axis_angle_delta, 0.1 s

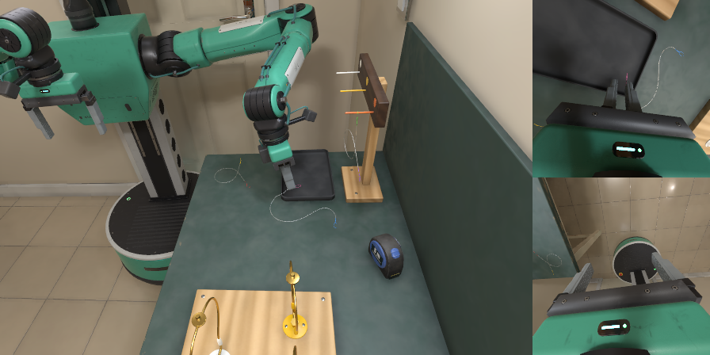R 491 100 207, 0 0 -100, 0 -100 0, 110. L 531 568 35, 15 21 -97, 98 9 17, 15. Camera 1128 528 575, -75 -2 -66, 4 100 -8

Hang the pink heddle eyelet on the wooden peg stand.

right position: 0.0 0.0 0.0; rotation: 0.91 -0.42 -0.01 0.1
left position: 0.1 0.0 0.1; rotation: -0.06 0.96 0.28 9.0
